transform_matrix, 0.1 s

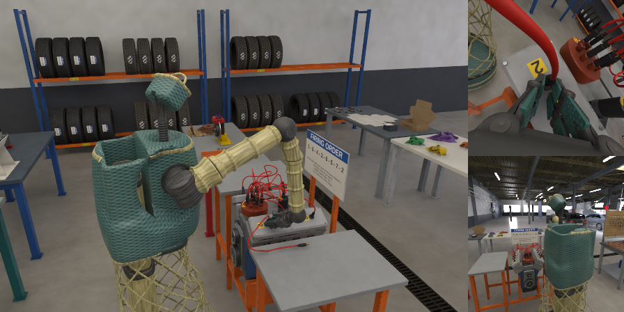R 613 -31 57, -21 77 -60, 80 49 35, 15. Base. Camera -278 -1453 1128, 39 84 -37, 91 -42 -1
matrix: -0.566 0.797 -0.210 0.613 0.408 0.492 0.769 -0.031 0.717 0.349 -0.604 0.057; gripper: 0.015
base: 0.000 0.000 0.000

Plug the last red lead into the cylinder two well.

matrix: -0.560 0.803 -0.206 0.614 0.407 0.482 0.776 -0.035 0.722 0.351 -0.597 0.061; gripper: 0.028
